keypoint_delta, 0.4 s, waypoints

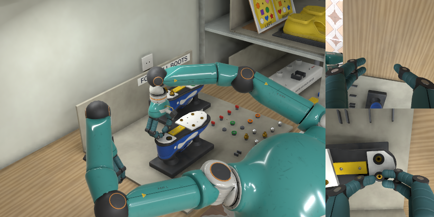R -53 923 1398, 1 100 0, -68 1 -73, 12, tips 0 -17 130, 12 13 131, -12 12 131. L -219 899 1138, 1 100 1, -82 0 58, 62, tips 0 40 145, 12 -39 146, -12 -39 147. Base. Camera 1076, -3 50 86, 100 5 0

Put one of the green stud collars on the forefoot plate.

R500500500509500509491500491t500495500i500507500m500508500 L500500500496500503504500497t500500500i500500500m500500500 B500500500
